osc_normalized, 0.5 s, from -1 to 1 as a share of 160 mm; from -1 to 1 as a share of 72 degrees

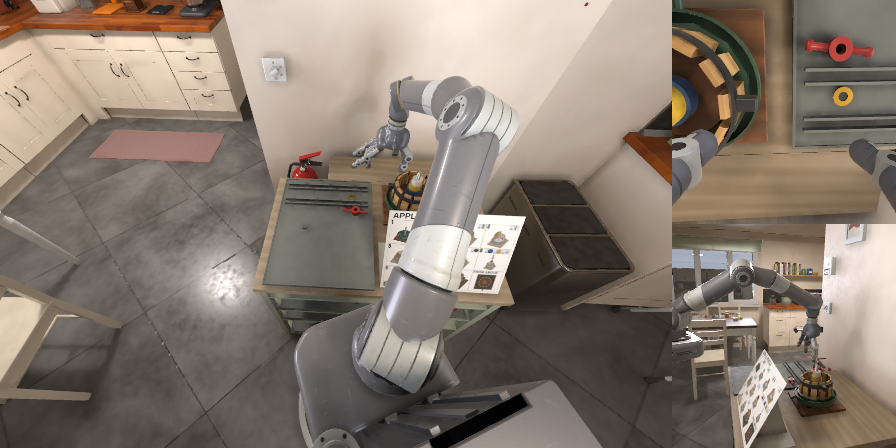R 661 -308 224, 2 5 -100, 45 89 5, 105, tips 0 -65 176, 30 122 160, 0 63 178, -30 124 158. Base. Camera 8 132 908, 55 -20 -81, -34 -94 0

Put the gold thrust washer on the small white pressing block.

[0.137, 0.241, -0.308, 0.022, 0.039, 0.058, -0.09, 0.000, 0.059, 0.001, 0.000, 0.000, 0.000, 0.000, -0.059, 0.000, 0.000, 0.000, 0.000, 0.000, 0.000, 0.000]
